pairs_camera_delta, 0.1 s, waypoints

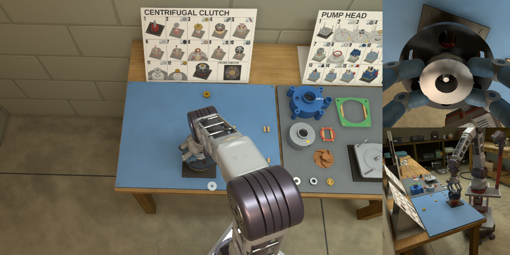R 30 84 1154, -1 40 92, 95 -28 14, 41, tips 18 -28 132, 18 29 131, -18 26 130, -18 -25 130. Base. Camera 1199, 0 -40 -92

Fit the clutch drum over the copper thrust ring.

position x=+0 y=+2 z=+5 rotation rx=+0.1 ry=+0.0 rz=+0.0 grip=-16 thumb thumb_x=+1 thumb_y=+15 thumb_z=-7 index index_x=-1 index_y=-21 index_z=-10 middle middle_x=-1 middle_y=-19 middle_z=-9 ring ring_x=-1 ring_y=+17 ring_z=-8
